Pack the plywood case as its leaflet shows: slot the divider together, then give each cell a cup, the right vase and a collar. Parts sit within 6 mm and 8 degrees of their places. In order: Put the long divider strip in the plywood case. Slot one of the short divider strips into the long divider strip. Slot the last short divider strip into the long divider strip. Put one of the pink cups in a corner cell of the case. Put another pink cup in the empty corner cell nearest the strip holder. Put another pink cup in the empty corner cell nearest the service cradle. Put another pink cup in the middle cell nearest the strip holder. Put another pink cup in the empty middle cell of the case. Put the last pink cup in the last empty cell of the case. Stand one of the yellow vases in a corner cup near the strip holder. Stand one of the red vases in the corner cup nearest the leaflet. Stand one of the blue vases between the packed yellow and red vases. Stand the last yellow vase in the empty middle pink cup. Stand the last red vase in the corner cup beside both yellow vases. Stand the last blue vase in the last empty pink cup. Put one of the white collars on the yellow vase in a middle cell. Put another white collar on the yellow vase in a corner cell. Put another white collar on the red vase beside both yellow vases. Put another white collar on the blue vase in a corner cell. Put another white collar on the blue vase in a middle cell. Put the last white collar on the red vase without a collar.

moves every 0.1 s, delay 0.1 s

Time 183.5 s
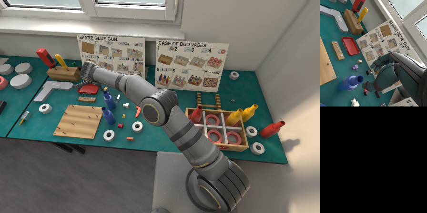C557 R425643373500600499467501595040t512513605i518566605m504566605e501586306 E504557

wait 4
R501498501
hold
R501499500
hold
hold
hold
R501511500
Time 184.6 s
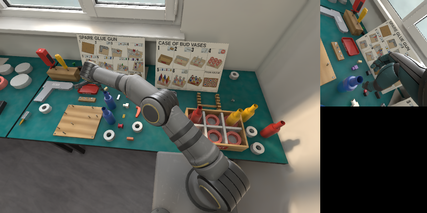C557 R425642373500600500468500595040t512513605i518566605m504566605e501586306 E504557

R501523500
R501528500
R501524500
R501521500
R501520500
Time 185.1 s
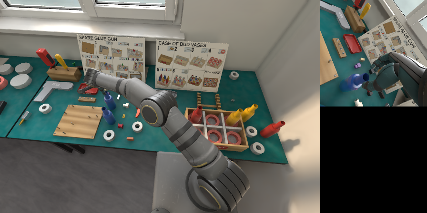C557 R425652373500600500468500595040t512513605i518566605m504566605e500589306 E504557

R501523500
R501524500
R501518500
hold
hold
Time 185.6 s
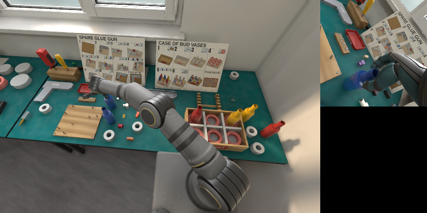C557 R425661373500600500468500595040t512513605i518566605m504566605e499593307 E504557

Rt500504499i500498500m500498500
Rt500506499i500495500m500495500
Rt500505500
Rt500504500i500496500m500495500
Rt500503500i500496500m500495500
Rt500504500i500496500m500495500
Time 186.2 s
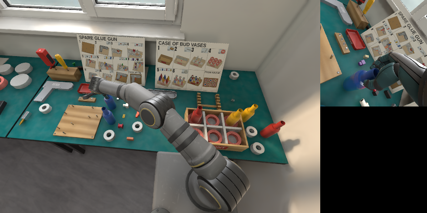C557 R425661373500600500468500595029t512519604i518560605m504560605e499593307 E504557

Rm500495500
Rt500504500i500496500m500495500
Rt500504500m500495500
Rt500502500i500496500m500495500
Rt500499500i500496500m500501500
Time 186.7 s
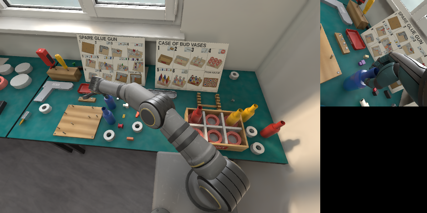C557 R425661373500600500468500595020t512522605i518555605m504553606e499593307 E504557

Rt500504499i499500500m500499499
Rt501511498i499497499m500498499
Rt502517495i499494498m500495498
Rt501512497i500494498
Rt501511497i500493498m500494498
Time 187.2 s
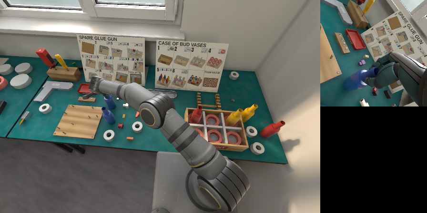C557 R425661373500600500468500595017t513524604i518555605m503553605e499593307 E504557

hold
hold
R501487500
R502474500
R508459500t500512497i500493498
R518453501t500511497
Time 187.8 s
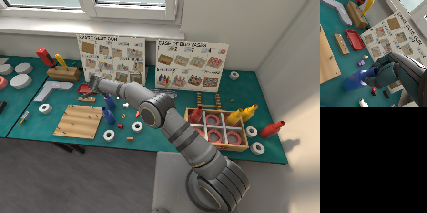C557 R425656373500600500467500595017t513524604i518555605m503553605e500589306 E504557

R535459502500501500500t500513497i500492498e531455501
R551470502500502500500t501514496i499491498e540451499
R562481502t501516495i499491497m501493497
R567485501500502500500
R567486501500503499500
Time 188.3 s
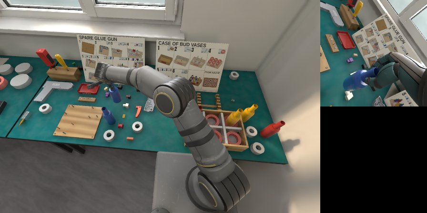C557 R443642374500600500469499595017t512524604i518554605m504553605e516569305 E504557

R568486502499503499500
R568486503499503499500
R568487503499503500500
R567487502
R567486502500502500500
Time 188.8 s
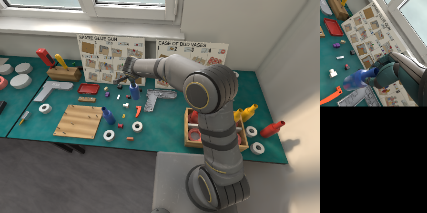C557 R471636376500600500473500596017t512524604i518554605m504553605e531556298 E504557

R567486502500502500500
R566486502499503499500
R560488502499503499500
R552489502
R534493501
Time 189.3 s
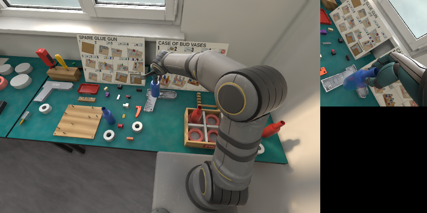C557 R498631377500600500476500597017t512524604i518554605m504553605e542550289 E504557

R517496501
hold
hold
hold
R501499500 B499500500
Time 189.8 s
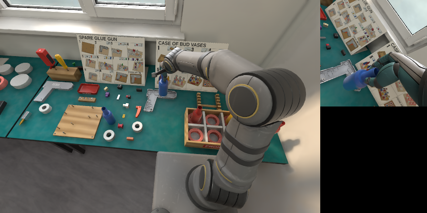C557 R505630377500600500477500597017t512524604i518554605m504553605e544549288 E504557

B492502500
B478505500
B463509499
B451511499
B446513499
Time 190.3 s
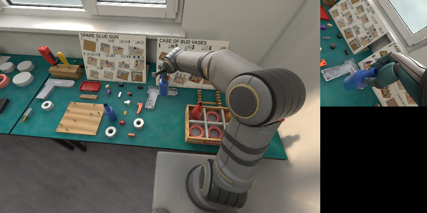C557 R504630377500600500477500597017t512524604i518554605m504553605e543549284 E504557

B446513499
B452511499
R501500501 B463508500
B478505500
hold
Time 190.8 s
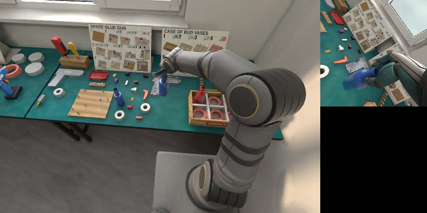C557 R505629377501600500477500597017t512524604i518554605m504553605e544549289 E504557

hold
hold
hold
hold
hold
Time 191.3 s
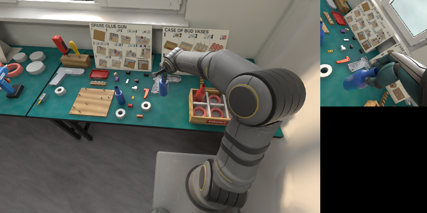C557 R505630377501600500477500597017t512524604i518554605m504553605e544549288 E504557

R514500489500505500500
R527501477500511500500
R540503465500516500500
R545503461500519500500
R551505464500521500500
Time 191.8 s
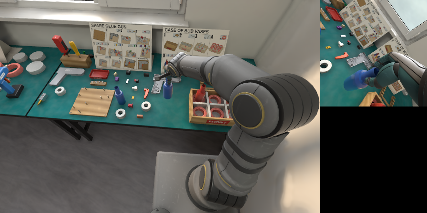C557 R514630369500600500489500599017t512524604i518554605m504553605e542545277 E504557

R556505471500522500500
R560507483499522500500
R563507494499521500500
R565508501499521500500
R566508502500521499500
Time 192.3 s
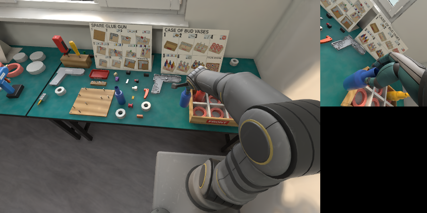C557 R538633360500600500521500598017t512524604i518554605m504553605e542544269 E504557

R565508503500521499500
R564507505500521499500
R561507514500521500500
R557505525500521500500
R552505536500521499500
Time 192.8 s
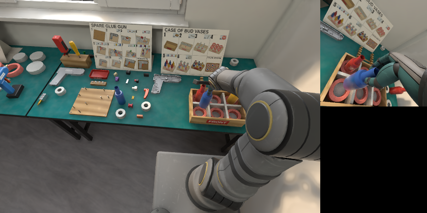C557 R565637364500600500550500587017t512524604i518554605m504553605e548546278 E504557

R548505541500520499500
R540509539501517499500
R531514532501514499500
R519521520
R509525511501504500500
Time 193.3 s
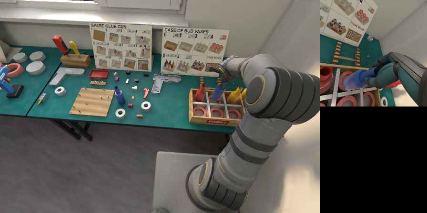C557 R583641379500600500571500571017t512524604i518554605m504553605e554553294 E504557

R502520504
hold
R500502500500500500500
R500500500
hold
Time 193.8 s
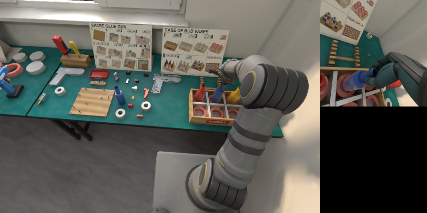C557 R584647380500600500572500569017t513524604i518554605m504553605e555555297 E504557

R500500500
R499502500500500499500
R498505500501500499500
R498510500
R499514500e501505506
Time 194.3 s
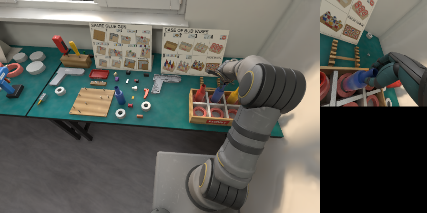C557 R584649380501600501572499569017t513524604i518554605m504553605e554556298 E504557

R500515500
R500514500
R500509500
hold
hold
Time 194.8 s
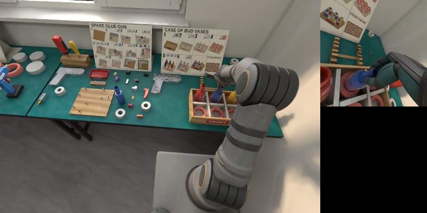C557 R584654380501600501572499569017t513524604i518554605m504553605e554558301 E504557

hold
hold
hold
R499501499
hold
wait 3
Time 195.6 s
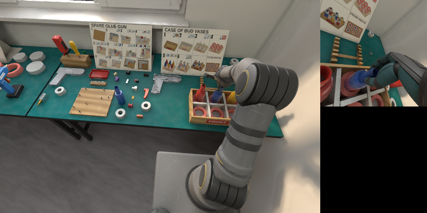C557 R583654380501600501572499569019t513523605i518554605m504553605e554558301 E504557

Rt500508498i500496499m500496499
Rt500501500i500499500m500499500
Rt500499500i500501500m500501500
Rt500499500i500502500m500502500
Rt500498500i500502500m500503500
Rt500498500i500503500m500503500
Rt500493500i500508500m500509500
Rt500494500m500507500
Rt500496500i500505500
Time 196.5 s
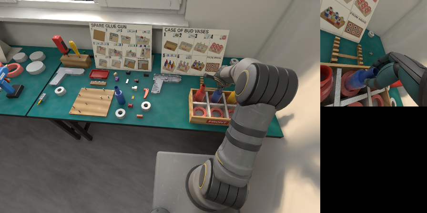C557 R583654380501600501572499569029t513518605i518560605m504560605e554558301 E504557

Ri500501500
hold
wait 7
R500492500
R501483500t500498500i500502501m500503500
R501470500
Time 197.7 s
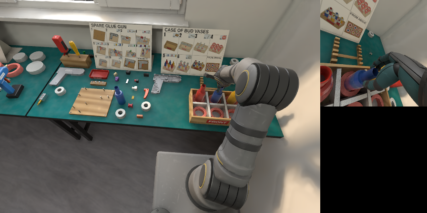C557 R583652380501600501572499569035t512515605i518564605m504563606e554557299 E504557

R506463502500501500500t500498500i500502500
R521470508499502500500
R540484514499503500500
R554495517499503500500
R559499517500503500500
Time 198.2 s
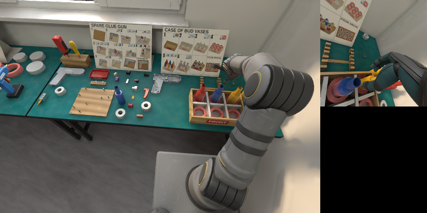C557 R594642384501600500574499567039t512514605i518565605m504566606e559557298 E504557

R561500513500504500500
R562500511501504500500
R562500508501504500500
R562499505501503500500e533527506
R556500503500503500500e531528504
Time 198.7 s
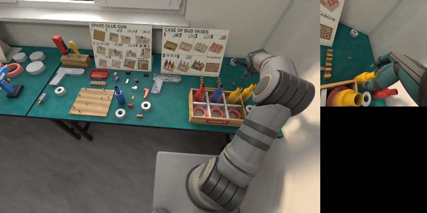C557 R620642389500600500578500563039t512514605i518566605m504566606e572568303 E504557

R548500501500503500500
R531500500
hold
hold
hold
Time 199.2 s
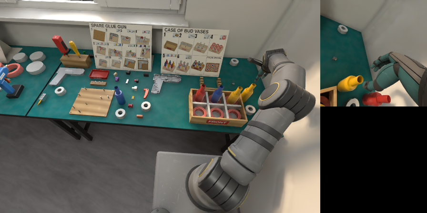C557 R633642389500600500579500561039t512514605i518566605m504566606e579575304 E504557

R500500500
R500502500
R500512500
R500523500
R501527500
R501524501
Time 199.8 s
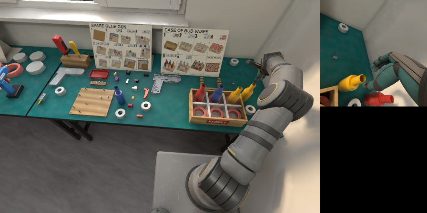C557 R633648389500600500579500561039t512514605i518566605m504566606e579577305 E504557

R500521500
R500521500
R499524500
R500525500
R500518500
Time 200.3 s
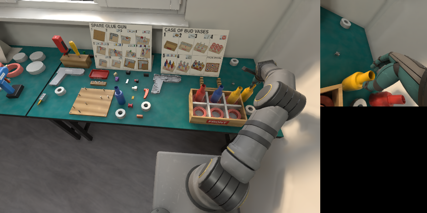C557 R633658389500600500579500561039t512514605i518566605m504566606e580581308 E504557

hold
hold
Rt500504500i500497500m500497500
Rt500506500i500495500m500494500
hold
Rt500505500i500495500m500494500
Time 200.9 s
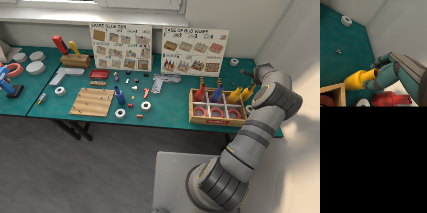C557 R633661389500600500579500561032t512517605i518562605m504562606e580582308 E504557

Rt500505500i500495500m500494500
Ri500495500m500494500
Rt500505500i500495500m500494500
Rt500505500i500495500m500494500
Rt500500499i500495500m500499500
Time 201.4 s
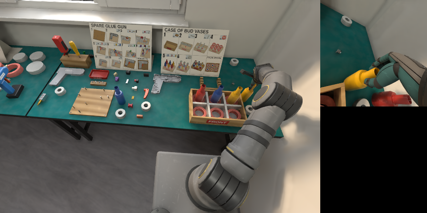C557 R633661389500600500579500561020t512522605i518555605m504554606e580582308 E504557

Rt500505499i500498500m500498499
Rt501512497i499496498m500497498
Rt502518495i499493497m500495498
Rt502519494i499491496m500494497
Ri500490497
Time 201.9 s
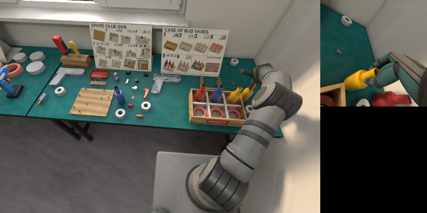C557 R633661389500600500579500561017t513524605i517554605m503553606e580582308 E504557

Rt501517495m500493497
Rt501516495
hold
Rt501514496i499491498m501494498
Rt501512497i499493498m501495498
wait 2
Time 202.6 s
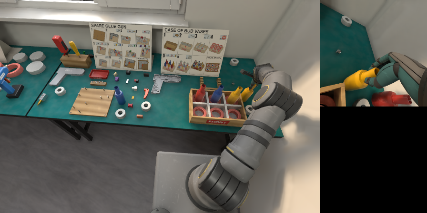C557 R633661389500600500579500561017t513524605i518554605m504553605e580582308 E504557

hold
R500499500
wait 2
R500487500
R500474500
R500457500t501514496i500492498
R499446500m500494498
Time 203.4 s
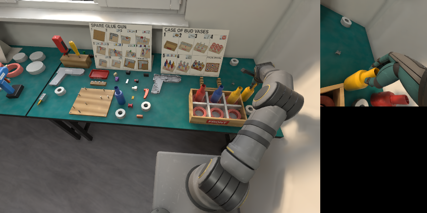C557 R633656389501600500579500561017t513524605i518554605m504553605e579579307 E504557

R500438500500501500500t501516495i499491497
R500435500t501517495i499490497m500493498
R500433500500501500500
R498433499500501500500
R494434496500502500500
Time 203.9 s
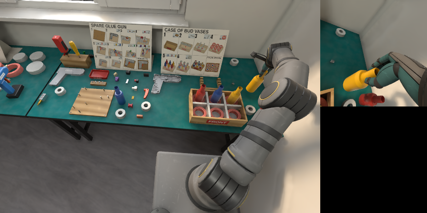C557 R633629390501600500580500560017t512524605i518554605m503553606e577571303 E504557

R486438491
R473450483500502501500e484469478
R460464475e477460468
R451480469500502500500e470458462
R446491465
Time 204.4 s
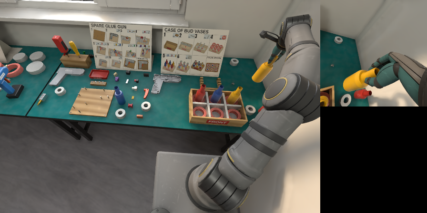C557 R623607383500600501581500558017t512524605i518554605m503553606e569558293 E504557

R444498464499502500500
R444500463
R444501464499502501500
R444503464
R446512466499502501500
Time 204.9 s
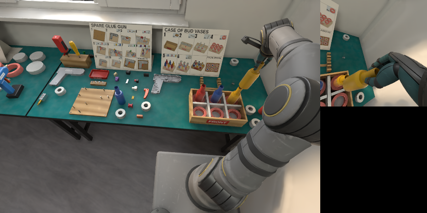C557 R600606368501600501583499556017t512524605i518554605m503553606e552546276 E504557

R451523469499502501500
R464539477499502501500
R477552485499502501500
R489562493
R496564498500502500500
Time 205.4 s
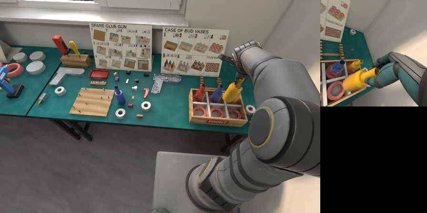C557 R583620357500600500584500554017t512524605i518554605m503553606e546544271 E504557

R499558500
R500550500
R500542500
R500535500
R500523500
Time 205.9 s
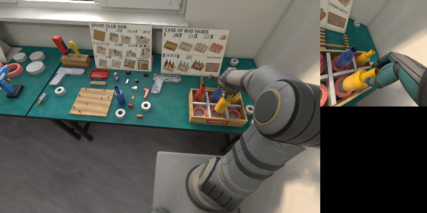C557 R582643357501600500585499552017t512524605i518554605m503553606e553547281 E504557

R500511500
hold
hold
hold
R500502500500500499500
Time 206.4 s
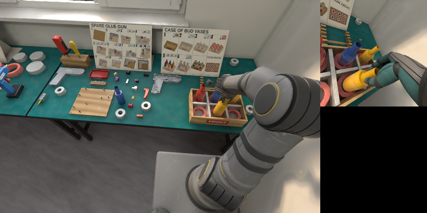C557 R582648357501600500585499552017t512524605i518554605m503553606e553548283 E504557

R499505500500500498500
R498508500
R499509500
R500511500
R500513500
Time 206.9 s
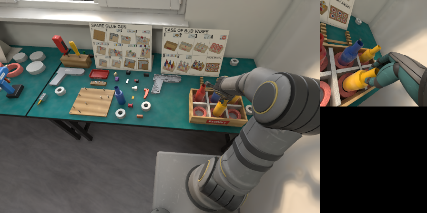C557 R582650356502600500585498552017t512524605i518554605m503553606e554549285 E504557

R500514500
R500512500
R500507500
hold
hold
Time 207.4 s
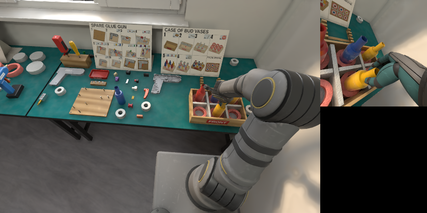C557 R582655356502600500585498552017t512524605i518554605m503553606e555550288 E504557

hold
R501500501t500508498i499495499m500496499
Rt499500500i500499500m500499500
Rt500499500i500501500m500501500
Rt500499500i500502500m500502500
Rt500499500i500503500m500503500
Rt500498500i500503500m500503500
Rt500492499i500508499m500509499
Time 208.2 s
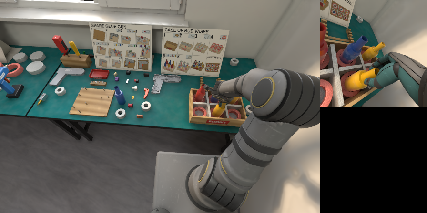C557 R582655357502600500585498552022t512521605i518557606m503556606e555551288 E504557

Rt501493499i500506499m500507499
Rt501496500i500505500
hold
hold
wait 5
R500491500
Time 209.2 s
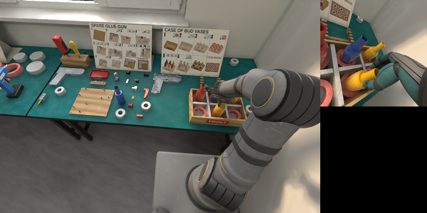C557 R582655357502600500585498552035t513515605i518564605m503563605e555551288 E504557

R500482500t500498500i500501500m501502500
R501468500i500502500
R506461501t500498500
R524468503499501500500m500501500
R544482505499502501500e513501497
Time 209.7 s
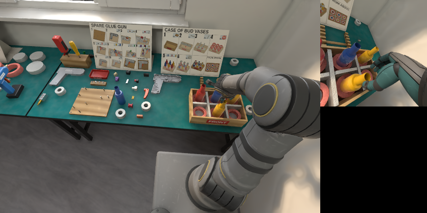C557 R584643357503600500585498552039t513514605i518565605m504565605e553547281 E504557

R560494507500503501500e524507506
R565499507500503501500
R566500507
R565500507500502500500
R566500507501503500500
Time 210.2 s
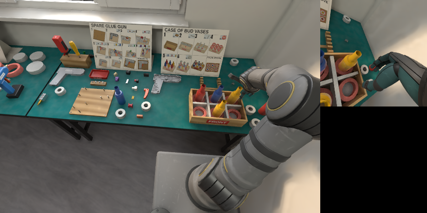C557 R610642360501600499587500549039t513514605i518565605m504565605e564552285 E504557

R566499507501503500500
R566499507501503500500
R565500507
R565500507500503500500e537530507
R564500507e537534506
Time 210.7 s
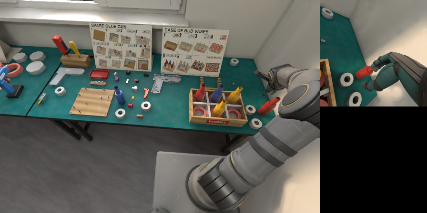C557 R638642363500600499589500546039t513514605i518565605m504565605e578562289 E504557

R559499506501503500500e533535507
R550500505e526533507
R532500504e516523505
R516500502
R504499501500500499500
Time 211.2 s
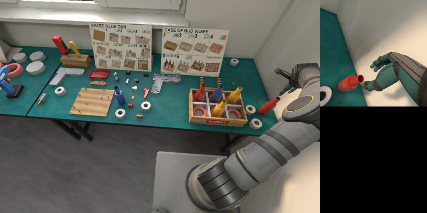C557 R657642365499600500590501543039t513514605i518565605m504565605e589574292 E504557

hold
hold
R500500501
hold
R500507501
R499519501
